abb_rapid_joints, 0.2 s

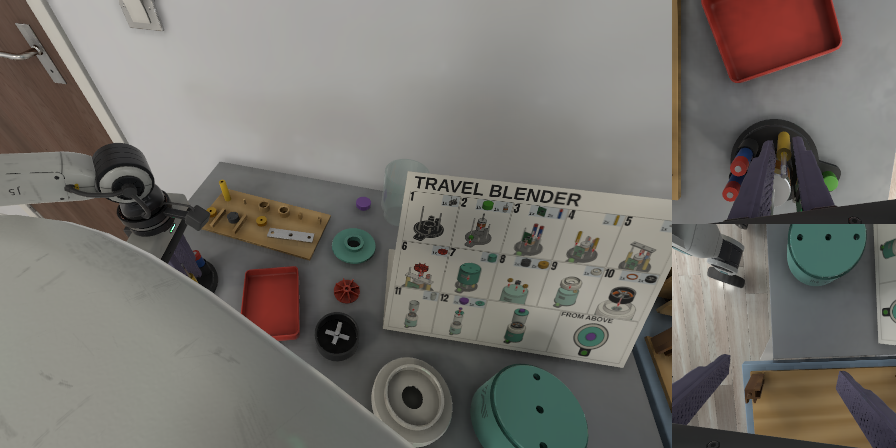R joints 52 67 -45 122 -97 105 -52, 371 -318 963, 0 0 -100, 98 18 0, 128. L joints 96 109 -123 126 -109 70 -38, 231 459 827, -1 0 -100, -85 -52 0, 22. Torso joints 391. Base. Head 36 49. Camera 133 46 1357, 53 39 -75, 59 -81 0
T_ROB_R: MoveAbsJ [52.5,67.3,-45.2,122.0,-96.8,105.2,-52.0], vmax, fine, tool0;
T_ROB_R: g_MoveTo 128.0;
T_ROB_L: MoveAbsJ [96.1,109.4,-122.9,126.2,-108.6,70.1,-37.9], vmax, fine, tool0;
T_ROB_L: g_MoveTo 22.0;
Set_torso [391.4];
Set_base [0.0,0.0,0.0];
Set_head [36.1,49.0];

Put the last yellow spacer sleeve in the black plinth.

T_ROB_R: MoveAbsJ [52.2,67.4,-45.3,122.1,-97.0,104.9,-52.1], vmax, fine, tool0;
T_ROB_L: MoveAbsJ [99.4,111.6,-121.6,127.7,-107.3,74.7,-39.1], vmax, fine, tool0;
Set_torso [393.6];
Set_base [-0.1,0.0,0.0];
